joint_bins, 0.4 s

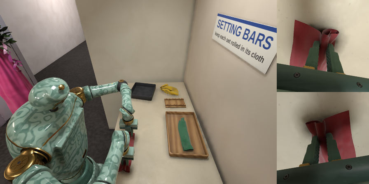R joints 103 31 -91 114 125 -108 30, 447 -92 42, -1 1 -100, -100 5 1, 16. L joints 100 31 -88 112 -127 112 133, 454 98 42, -1 -1 -100, 100 -3 -1, 16. Torso joints 227. Base. Camera 582 -481 786, -8 82 -57, 100 5 -5

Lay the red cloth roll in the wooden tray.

134 128 130 129 124 127 130 22 134 128 129 129 123 128 129 23 128 128 128 128
